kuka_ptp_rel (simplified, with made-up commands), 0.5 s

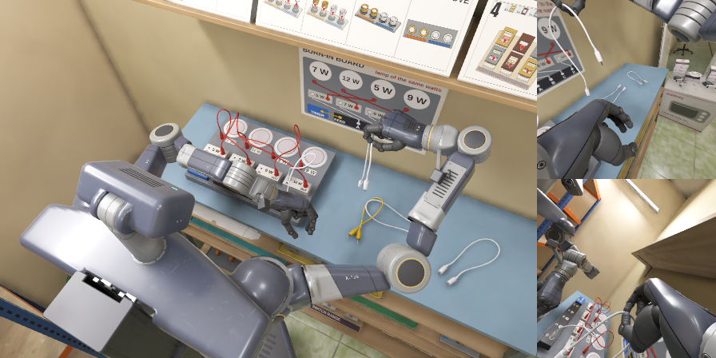R joints 48 91 -53 41 145 -107 -69, 525 -268 380, 0 65 -76, 0 76 65, 0, tips 18 39 106, 19 51 108, 6 45 63, -11 43 56, -22 42 51. L joints 8 78 -79 107 64 -61 68, 321 -179 179, -33 -37 -87, -74 67 0, 24, tips 15 -27 124, 24 -66 125, 6 -66 125, -10 -40 66, -21 -39 60. Torso joints 524. Base. Camera -112 -419 1202, 44 33 -83, 47 -88 -9

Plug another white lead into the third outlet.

R: PTP_REL {A1 1.12, A2 -0.70, A3 0.32, A4 2.01, A5 0.04, A6 0.41, A7 0.67}
R: GRIP(0.4)
L: PTP_REL {A1 -0.13, A2 -0.39, A3 -0.12, A4 -1.60, A5 0.34, A6 0.70, A7 -1.59}
L: GRIP(24.6)
